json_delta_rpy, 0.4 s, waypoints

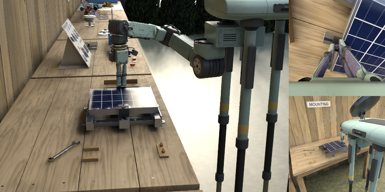R 604 -95 108, 0 0 -100, -30 95 0, 11. Base. Camera 653 1662 599, -8 -95 -31, -100 9 -1

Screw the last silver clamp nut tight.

{"arm": {"position": {"x": 0.0, "y": -0.1, "z": 0.5}, "rotation": {"roll": 0.0, "pitch": 0.0, "yaw": -18.1}, "grip": 0.00}, "base": {"forward": 0.0, "left": -0.1, "turn_left": 0.0}}
